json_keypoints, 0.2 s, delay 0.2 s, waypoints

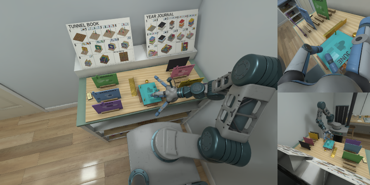R 359 -14 100, 35 75 -56, 18 -64 -74, 16, tips 0 -17 158, 124 0 138, 0 17 157, -124 0 138. Base. Head -10 58. Camera 8 151 738, 52 -9 -85, -17 -99 0
{"arm": {"points": [316.0, -104.2, 167.1, 355.3, -2.9, 113.1, 361.7, -25.9, 86.4], "thumb": [0.0, -17.2, 157.7], "index": [124.0, 0.0, 138.2], "middle": [0.0, 17.5, 157.4], "ring": [-123.8, 0.0, 138.3]}, "base": [0.0, 0.0, 0.000], "head": [-0.173, 1.013]}

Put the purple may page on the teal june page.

{"arm": {"points": [325.2, -44.1, 202.7, 339.2, 59.1, 140.3, 359.1, 37.2, 119.2], "thumb": [0.0, -18.0, 157.8], "index": [124.0, 0.0, 138.7], "middle": [0.0, 18.2, 157.4], "ring": [-123.7, 0.0, 138.4]}, "base": [0.2, 0.0, 0.000]}
